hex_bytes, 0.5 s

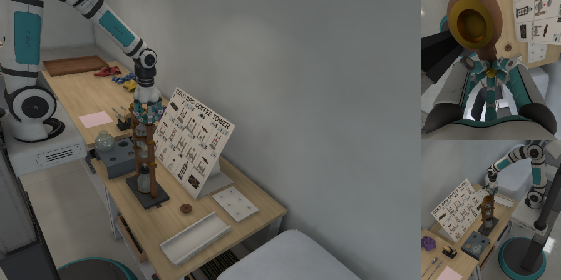R -217 559 1010, 0 100 0, 81 0 -59, 19, tips 0 -17 146, 16 -5 146, 10 14 146, -11 15 146, -17 -6 146. Base. Camera 1012, 3 54 84, 100 -6 0

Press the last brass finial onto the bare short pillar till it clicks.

7E87F88F9800800800F998008008008008008008008008008008007FC8028167FD800800800
